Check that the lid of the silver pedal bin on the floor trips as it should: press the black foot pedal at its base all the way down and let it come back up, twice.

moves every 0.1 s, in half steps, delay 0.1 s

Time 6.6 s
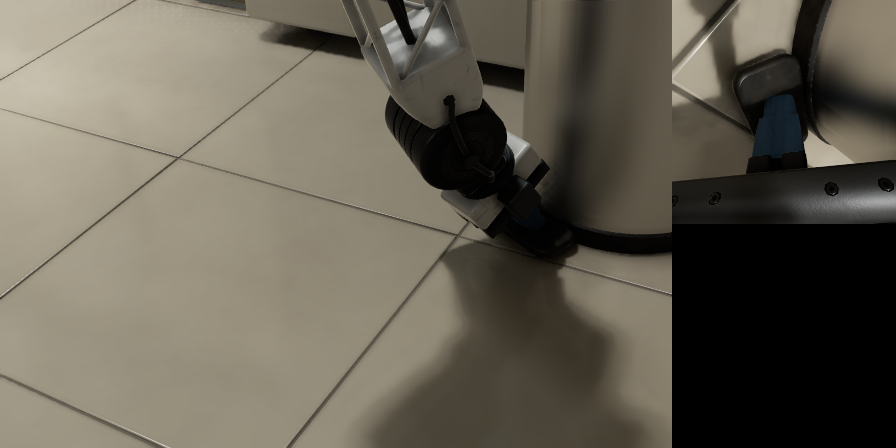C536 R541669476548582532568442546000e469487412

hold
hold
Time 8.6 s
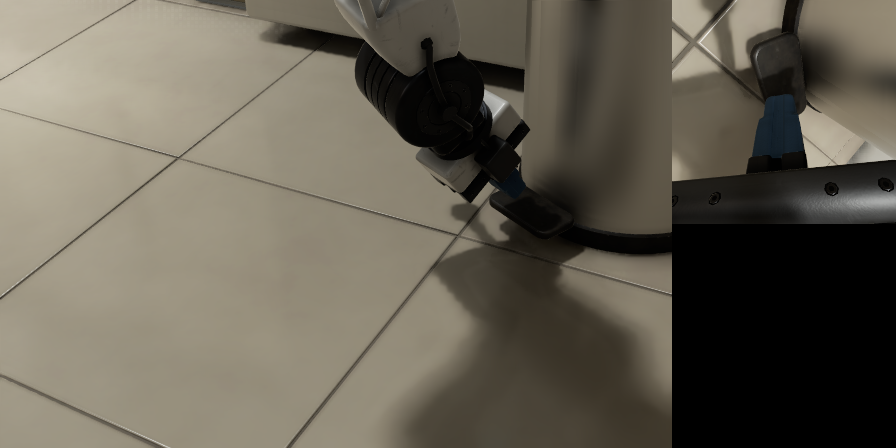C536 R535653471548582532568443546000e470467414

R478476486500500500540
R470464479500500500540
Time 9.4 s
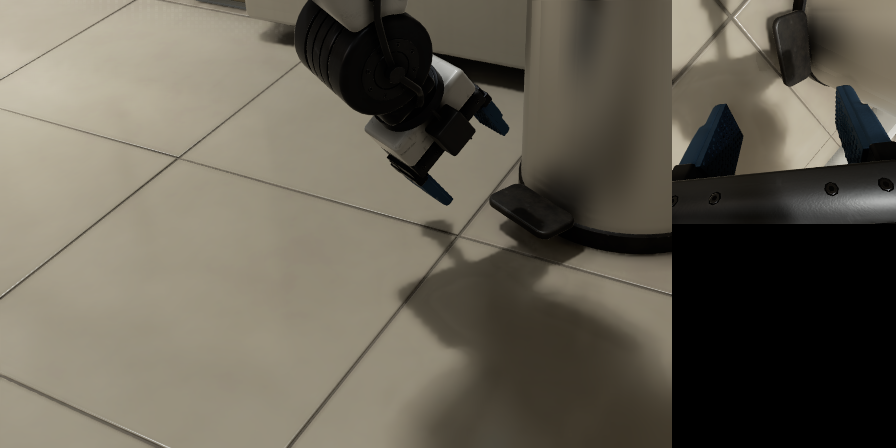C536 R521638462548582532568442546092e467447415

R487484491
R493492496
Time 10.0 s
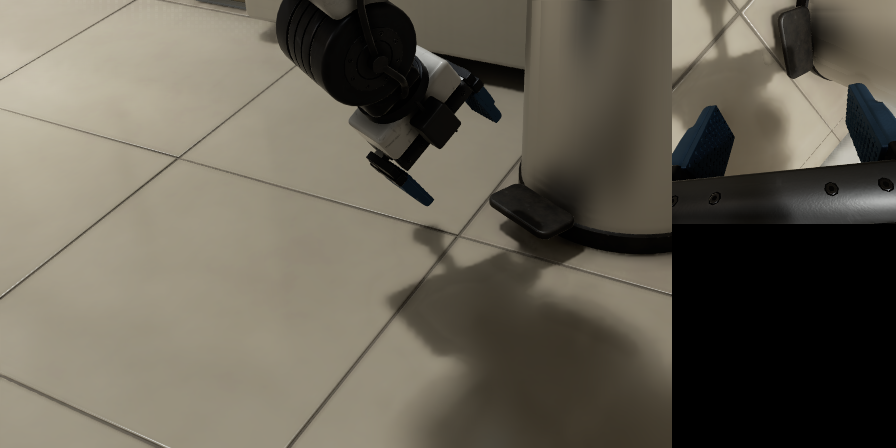C536 R520636461548582532568443546094e467444415

hold
hold
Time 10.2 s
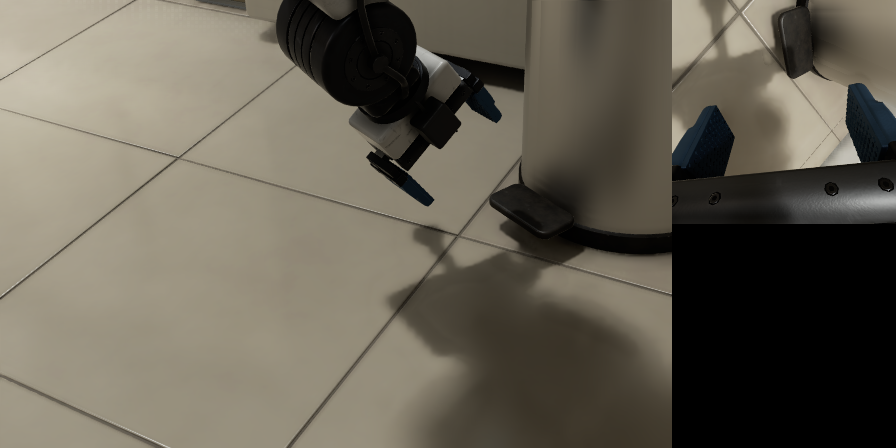C536 R520636461548582532568443546094e467444415

hold
hold
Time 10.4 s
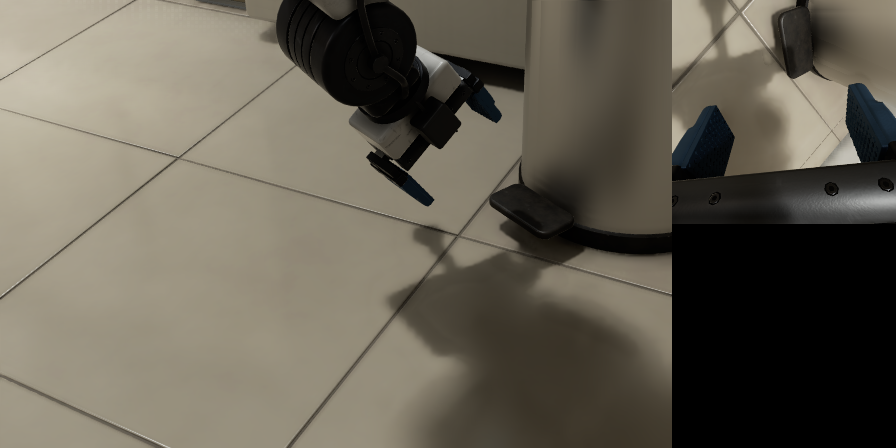C536 R520636461548582532568443546094e467444415

hold
hold
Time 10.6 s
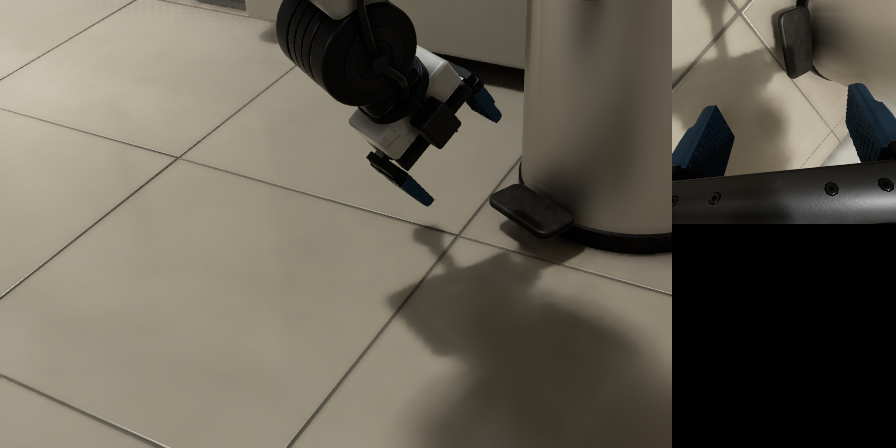C536 R520636461548582532568443546094e467444415

done
